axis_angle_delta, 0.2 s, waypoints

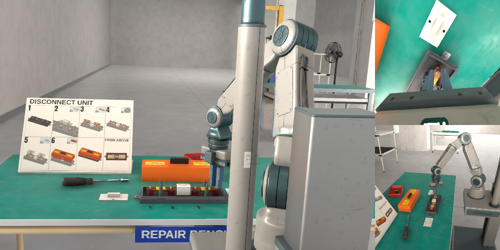R 436 103 900, 0 1 -100, -82 -58 0, 17. Base. Camera -860 358 1339, 98 -12 -18, -11 -99 4

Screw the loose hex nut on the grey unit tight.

position: 0.0 0.0 0.0; rotation: 0.00 0.00 1.00 29.0
base: 0.0 0.0 0.0
